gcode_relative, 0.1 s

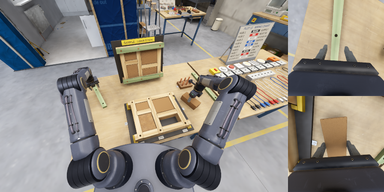R 558 -423 64, 0 0 -100, 59 -80 0, 69. L 661 454 96, 21 13 -97, 56 -83 1, 57. Base. Head 0 53. Camera 49 0 773, 60 0 -80, 0 -100 0

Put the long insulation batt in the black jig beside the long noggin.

T1 G91 G1 X-3.0 Y3.3 Z14.5 A0.0 B0.0 C1.0 S59.3
